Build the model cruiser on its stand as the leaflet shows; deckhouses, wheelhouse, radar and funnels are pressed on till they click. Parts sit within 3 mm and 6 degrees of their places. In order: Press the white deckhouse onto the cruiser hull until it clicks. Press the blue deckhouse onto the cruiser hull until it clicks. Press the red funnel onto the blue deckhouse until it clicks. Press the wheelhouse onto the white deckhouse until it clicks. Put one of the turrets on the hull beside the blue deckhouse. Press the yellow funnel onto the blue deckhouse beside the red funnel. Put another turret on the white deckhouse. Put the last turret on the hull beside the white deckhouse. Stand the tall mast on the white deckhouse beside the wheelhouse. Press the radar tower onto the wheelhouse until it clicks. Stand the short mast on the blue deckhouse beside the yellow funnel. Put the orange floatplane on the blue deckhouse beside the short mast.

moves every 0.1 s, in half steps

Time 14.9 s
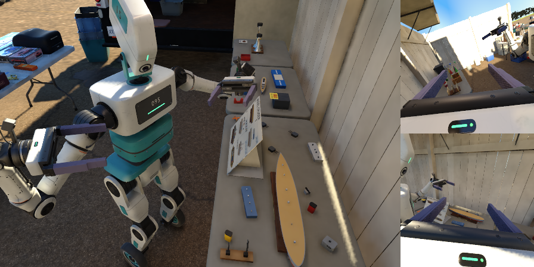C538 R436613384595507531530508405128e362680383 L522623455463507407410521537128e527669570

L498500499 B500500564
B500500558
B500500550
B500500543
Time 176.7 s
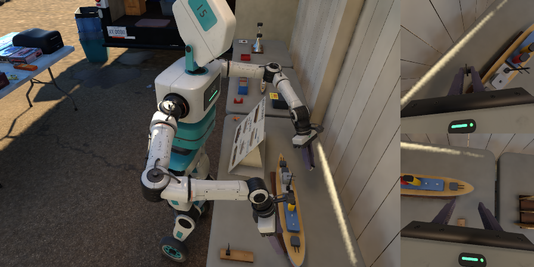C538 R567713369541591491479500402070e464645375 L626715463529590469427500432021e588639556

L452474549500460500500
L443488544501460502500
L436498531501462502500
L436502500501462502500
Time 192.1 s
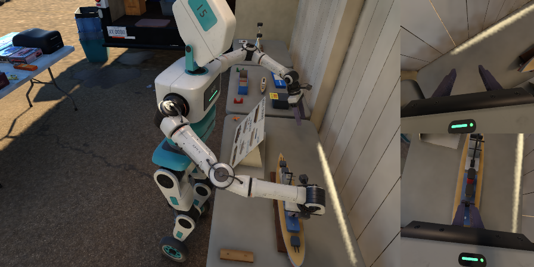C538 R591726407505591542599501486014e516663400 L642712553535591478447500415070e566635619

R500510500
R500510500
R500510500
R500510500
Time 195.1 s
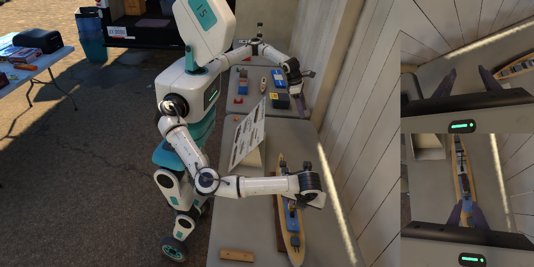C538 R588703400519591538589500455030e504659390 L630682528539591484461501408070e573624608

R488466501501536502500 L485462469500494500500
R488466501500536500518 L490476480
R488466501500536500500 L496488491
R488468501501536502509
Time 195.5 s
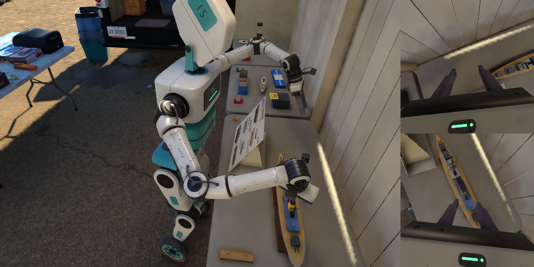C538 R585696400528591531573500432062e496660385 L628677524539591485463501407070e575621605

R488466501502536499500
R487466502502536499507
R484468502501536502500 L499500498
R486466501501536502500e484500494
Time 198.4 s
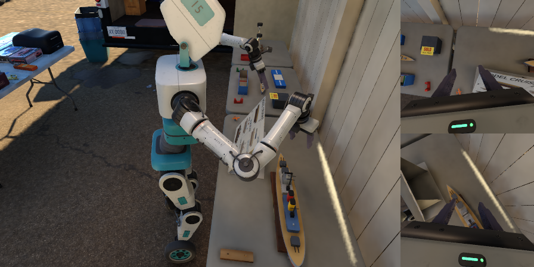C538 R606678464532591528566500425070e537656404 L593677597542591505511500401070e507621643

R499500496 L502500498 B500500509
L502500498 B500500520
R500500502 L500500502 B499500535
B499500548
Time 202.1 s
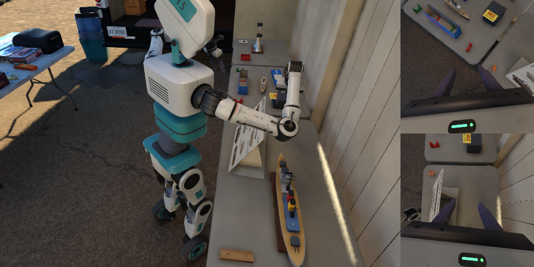C538 R610678546512591541596500471070e583656458 L528677651532591526562500422070e432621645

R481486526
R462486549498496501500
R446490569496492500500
R437492584496490500500
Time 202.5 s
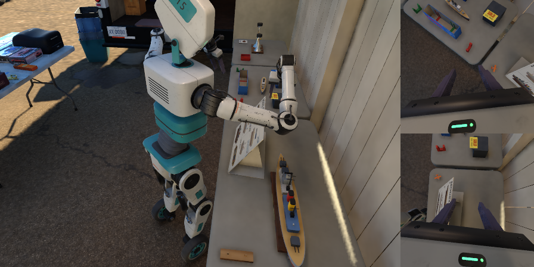C538 R600675559510591539597500475070e585655468 L528677651532591526562501422070e432621645

R432494587496486500500e507476580
R432496587496484500500e502476579
R432498587496486500504e494482586
R432504587497486502500
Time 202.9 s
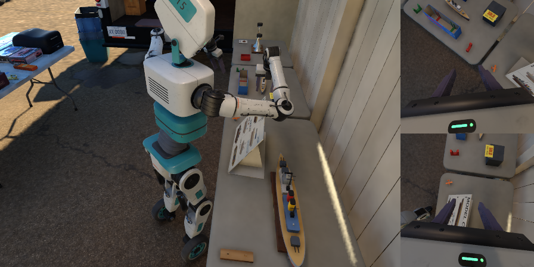C538 R585674578505593536599500486070e585651487 L528677651532591526562501422070e432621645

R432506587496486500507
R433514586496484500500
R435526585496484500500
R441544579496486500500
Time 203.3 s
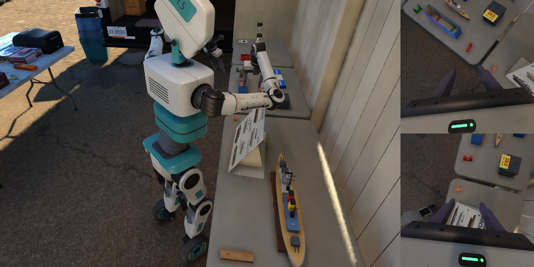C538 R571679597501595532600500497077e579648506 L528677651532591526562501422070e432621645

R445558574496486500505
R452574563496486500500
R462586552497486499500
R472598539497486499500
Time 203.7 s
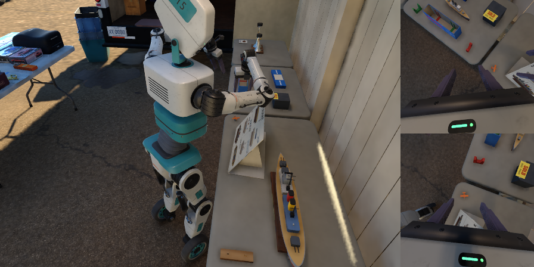C538 R561693609498596529600500507082e571652519 L528677651532591526562501422070e432621645

R482604528496486500500
R488610519496484500500e472546515
R493610511496484498503e471548511
R495610508496486498500
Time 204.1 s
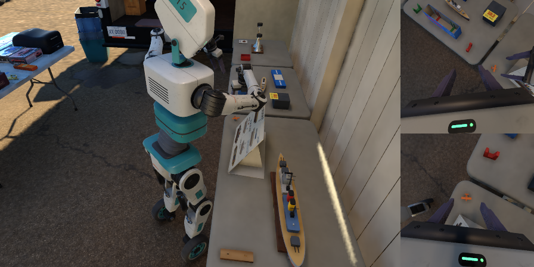C538 R558720614495597524598500520082e565661523 L528677651532591526562500422070e432621645

R499606506497488499500
R499596506497492499500
R499578506
R499552506
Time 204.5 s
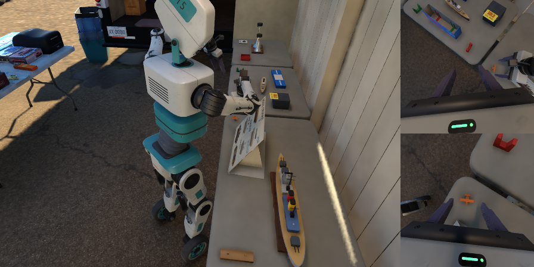C538 R558740615494598521597500525085e559668526 L528678651532591526562500422070e432621645

R499530503
R500514500
hold
hold
hold
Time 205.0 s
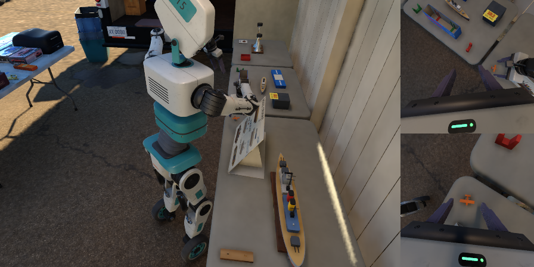C538 R558742615494597522597500525085e557669526 L528677651532591526562500422070e432621645

R502510499500498500491
R501522502
R498534504
R497538507
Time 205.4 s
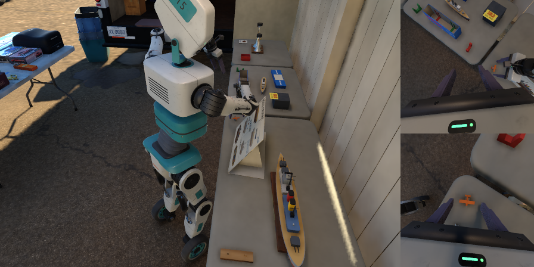C538 R558747616494597522597500526079e555670527 L528677651532591526562500422070e432621645

R499532506
R499522506
hold
hold
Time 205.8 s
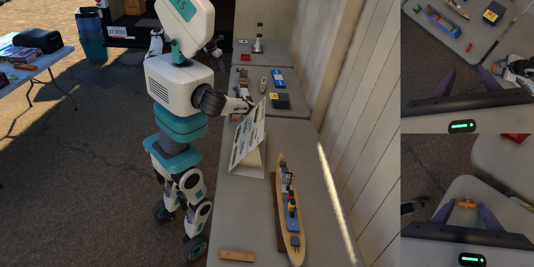C538 R557752617494597522597500526076e552671529 L528677651532591526562500422070e432621645

hold
R500500500500500500472
hold
hold
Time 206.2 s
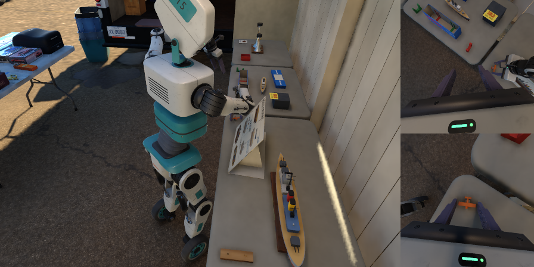C538 R557752617494597522597500526053e552671529 L528677651532591526562500422070e432621645

R500500500
hold
hold
R498484501500500500495
R496466500
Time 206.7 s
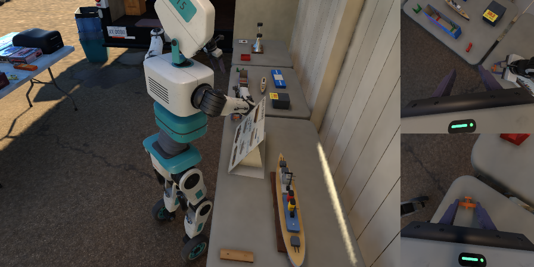C538 R557749617494597522597500526051e553671529 L528677651532591526562500422070e432621645

R493438500
R488414500501502502500
R486398500500502504500
R483394499501502509500
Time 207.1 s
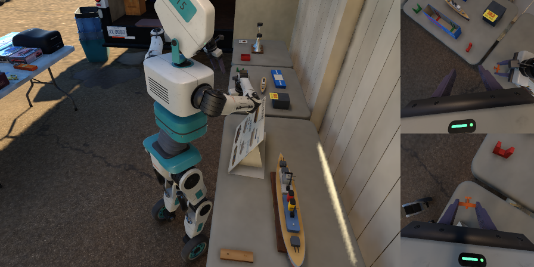C538 R555733617493597523597501525051e559666526 L528677651532591526562500422070e432621645

R483392499502502511500e521470496
R482392497503504512500
R481394493505504516500
R480394487504502518500
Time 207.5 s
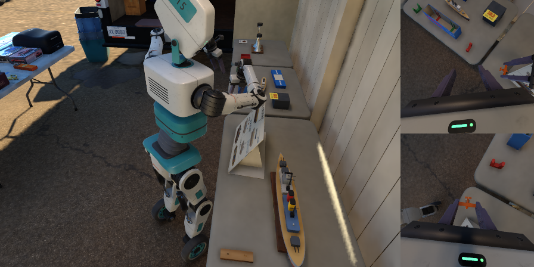C538 R550706615483595527597511522051e564659524 L528677651532591526562500422070e432621645

R477396479504500518500
R475396471505498520500
R476400461507496522500
R476402454505494523500e520492476
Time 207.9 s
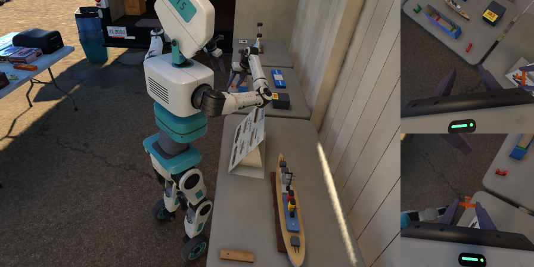C538 R545683608469590531594524524051e570654520 L528677651533591526562500422070e432621645

R473406446505492523500
R472412440508490524500
R474418431507488522500e531486455
R475422426505486520500e533478451
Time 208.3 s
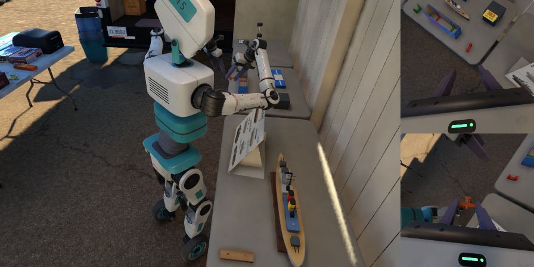C538 R540664594453582532587537533051e576652512 L528677651533591526562500422070e432621645

R476426420507484519500e533478444
R478432415508482516500e527488445
R484438409508480514500e525488442
R489444406509480511500e525482435
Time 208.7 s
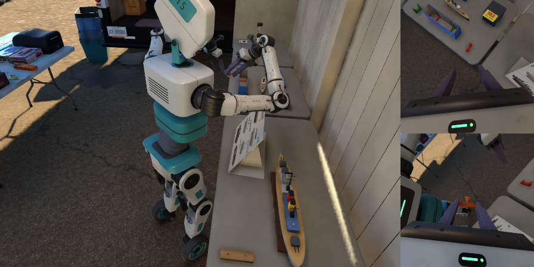C538 R535649575440574531577543547051e582649499 L528678651533591526562500422070e432621645

R498450402511480507500e521492431
R506458400512482504500e517498428
R518472400514486500500e515494406
R528482400517490497500e509498393
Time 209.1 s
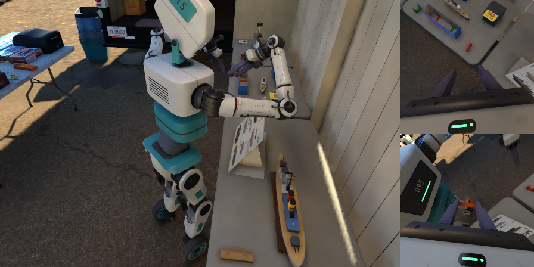C538 R537642555436571531571539558051e586647481 L528678652532591526562500422070e432621645

R538494401519494493500e499510388
R546508408521498492500
R554518412521504492500
R557526417520510490500
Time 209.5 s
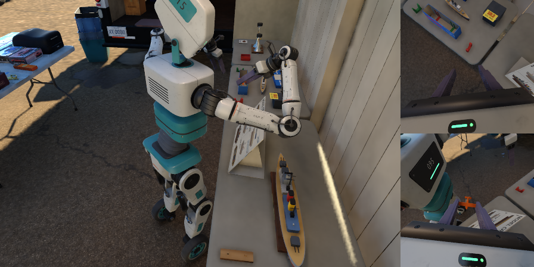C538 R548643532442568544574523563051e583651455 L528678651532591526562500422070e432621645

R550526429517512489500
R540522440513512490500
R536522447510512489500e430456379
R525518456506508491500e418400379
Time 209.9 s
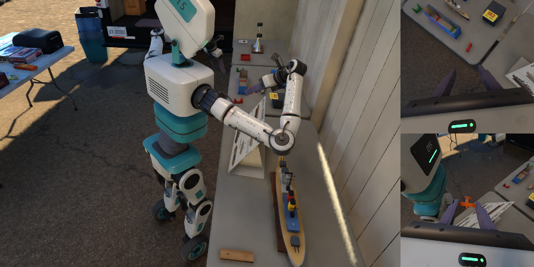C538 R556647521450567555580511558051e570647426 L528678652532591526562500422070e432621645

R516510469503506493500
R513508480501506494500
R513510483501508494500
R514510477503508493500
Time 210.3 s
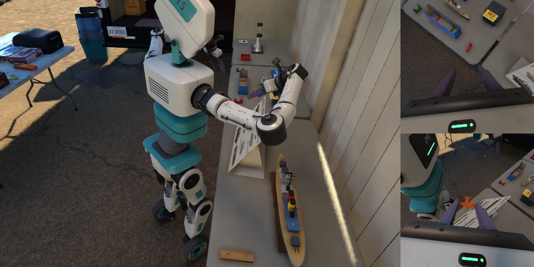C538 R559650515457568559584506554051e553622412 L528678652532591526562500422070e432621645

R515508474503508493500e448452481
R513508475501506494500e456462485
R512510478501506494500
R520518457504514491500
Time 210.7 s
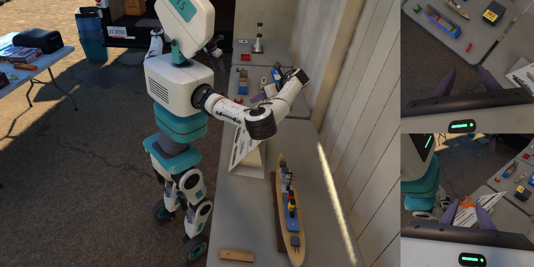C538 R562652509464569563587501549051e543613408 L528678652532591526562500422070e432621645

R534530425502522485500
R540536405497528480500
R540540402493530481500
R536542402489532483500
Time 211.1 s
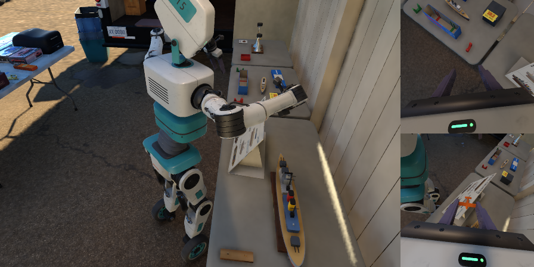C538 R570659491485572568594490532051e519608402 L528677651533591526562500422070e432621645

R532544400484530486500
R530544397482528490500e433498502
R529544395480528494500e447514498
R526544394477526498500e464522494
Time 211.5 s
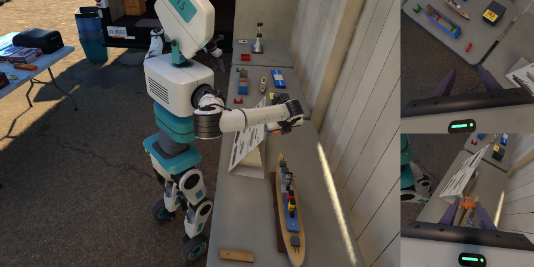C538 R577670466508581558598484509051e503609402 L528677651532591526562500422070e432621645

R523544394477524500500e477506500
R522544395476522503500
R520544396475518506500
R520544396478516509500
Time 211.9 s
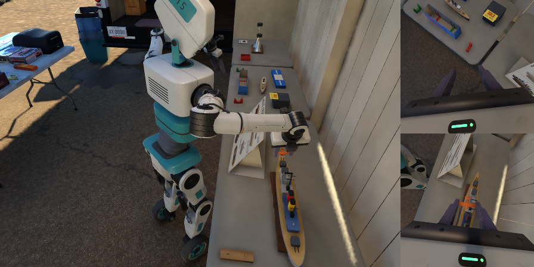C538 R582679442512590542599488497051e500608402 L528678652533591526562500422070e432621645

R520544396480514510500
R520544396482512509500
R518546397483510511500
R516550401485508509500
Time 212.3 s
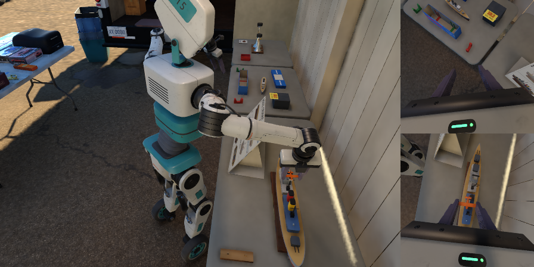C538 R586688422509595531599494490051e507607402 L528677651533591526562500422070e432621645

R516552405486506508500
R517558410490504506500
R517566417492502505500e552520496
R514568435495502503500e545524496
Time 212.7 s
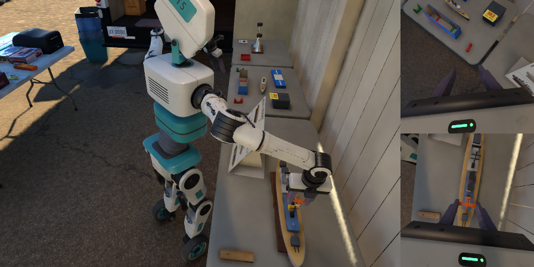C538 R589703400503597524599500487051e517611401 L528677651533591526562500422070e432621645

R509566457497502502500e535530495
R505552478
R502534492
R502518499
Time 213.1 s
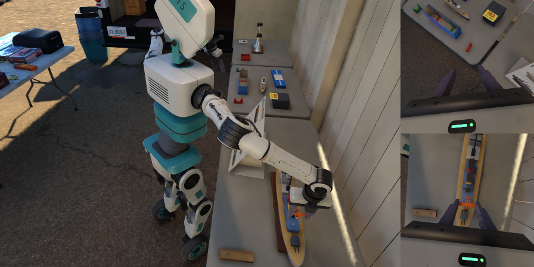C538 R590713396503597523599500486051e522616400 L528677651532591526562500422070e432621645

hold
hold
R500510500498500501500
R498522501
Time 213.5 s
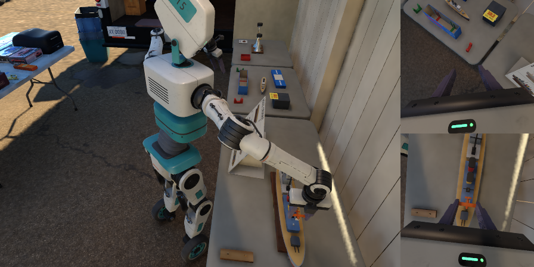C538 R590715396503598522599500486051e523617400 L528677651532591526562500422070e432621645

R498534501
R498540501
R499534503
R499522503
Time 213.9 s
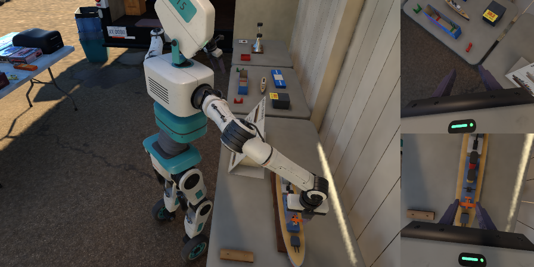C538 R590723396503598522599500486051e525619400 L528677651532591526562500422070e432621645

hold
R500502500
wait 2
R500502500
R499504498502498499500
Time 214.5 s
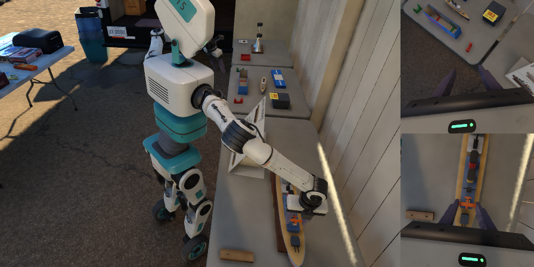C538 R590723396503598522599500486051e526620400 L528677651532591526562500422070e432621645

R499506498
R500508500
R500508500
R500510500
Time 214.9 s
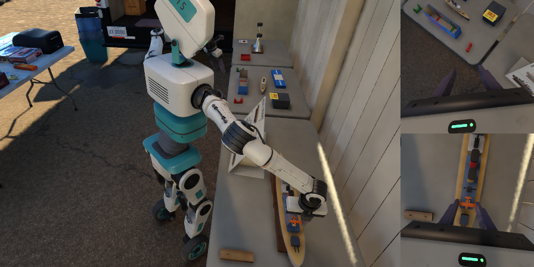C538 R590725396503597523599500487051e526621400 L528677651532591526562500422070e432621645

R500510500
R500510500
R500510500
R500510500
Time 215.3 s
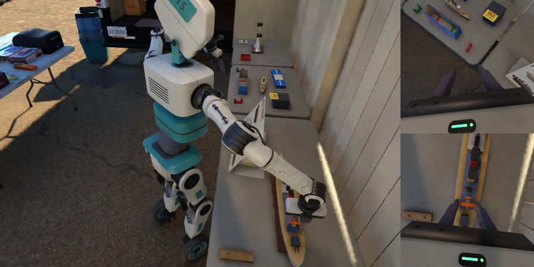C538 R590727396503597523599500487051e527622400 L528677652533591526562500422070e432621645

R500512500
R500502500
hold
hold
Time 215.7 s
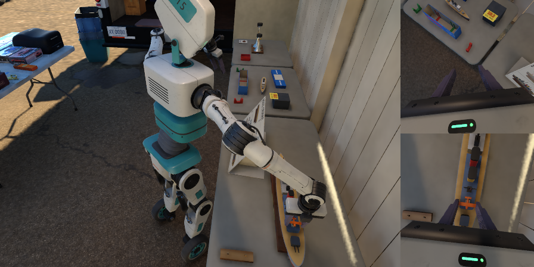C538 R590727396503597523599500487051e527622400 L528678651532591526562500422070e432621645

hold
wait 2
R500502500500500500517
hold
hold
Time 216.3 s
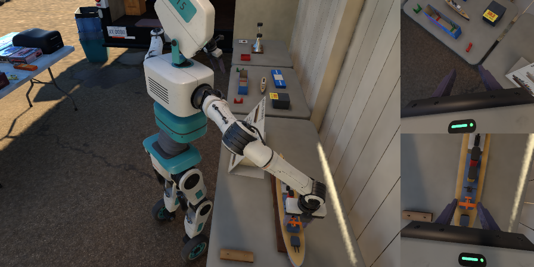C538 R590727396503597523599500487062e527622400 L528677651532591526562500422070e432621645

hold
R501494497
R500482496
R497464492
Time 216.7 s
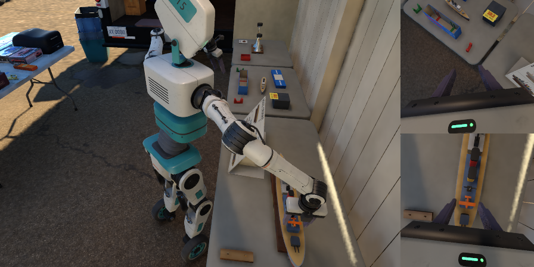C538 R590725396503597523599500487068e526621400 L528677651532591526562500422070e432621645

R497442488
R498422489504500500504
R496408500512500500500
R495404510518500498520
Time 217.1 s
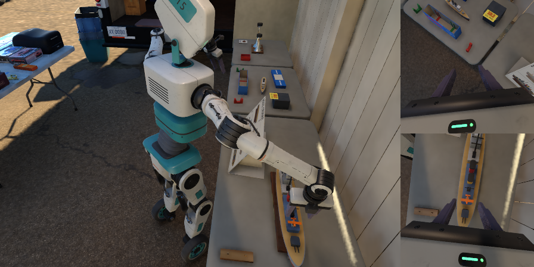C538 R589706394504596528599500487068e521616400 L528677651532591526562500422070e432621645

R493404519521500499500
R493404526522500498532
R494408528521500496500
R494416528520500497500
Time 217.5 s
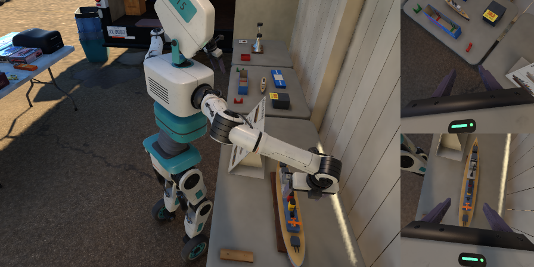C538 R587686400506591542599500487100e516612401 L528677651532591526562500422070e432621645

R494430525516500499500
R497448518512500500500
R497468511
R499484506
